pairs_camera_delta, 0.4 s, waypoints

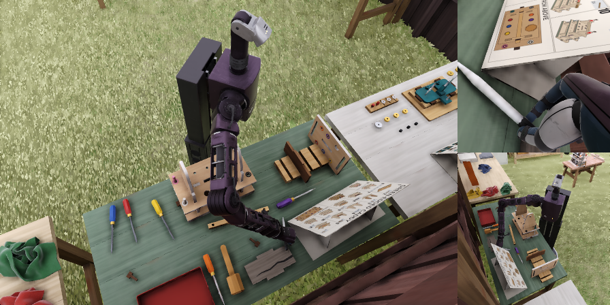R 247 374 1248, 6 65 76, 100 -8 0, 2, tips 14 28 104, 13 48 105, 6 38 53, -9 36 47, -18 35 43. Base. Camera 1300, 1 -50 -87

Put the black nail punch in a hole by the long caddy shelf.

position x=-34 y=-21 z=+12 rotation rx=-0.2 ry=+12.2 rz=+21.4 grip=-2 thumb thumb_x=+2 thumb_y=+16 thumb_z=-6 index index_x=+3 index_y=-15 index_z=-6 middle middle_x=+0 middle_y=+0 middle_z=+0 ring ring_x=+0 ring_y=-1 ring_z=+0 little little_x=+0 little_y=+0 little_z=+0 | base forward=+0 left=+0 turn_left=+0.0
